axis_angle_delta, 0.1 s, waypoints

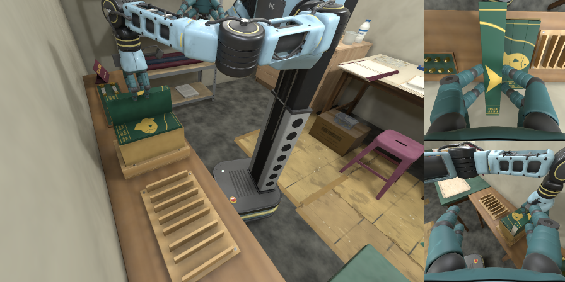R 364 54 422, 27 86 -43, 95 -30 1, 112, tips 19 -66 131, 19 66 131, -19 66 131, -19 -66 131. L 575 133 239, 1 1 -100, -29 96 1, 24, tips 19 18 130, 19 -23 131, -19 -23 131, -19 18 130. Base. Camera 498 721 556, -21 -71 -68, -97 23 6

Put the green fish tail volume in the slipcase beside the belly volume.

right position: -0.1 0.0 0.0; rotation: 0.16 -0.96 0.22 0.1
left position: 0.1 0.2 -6.8; rotation: -0.51 0.86 -0.01 0.3; gripper: 1.0; thumb: 0.0 -2.0 -1.0; index: 0.0 3.5 -1.7; middle: 0.0 3.3 -1.6; ring: 0.0 -3.2 -1.8
base: 0.0 0.0 0.0
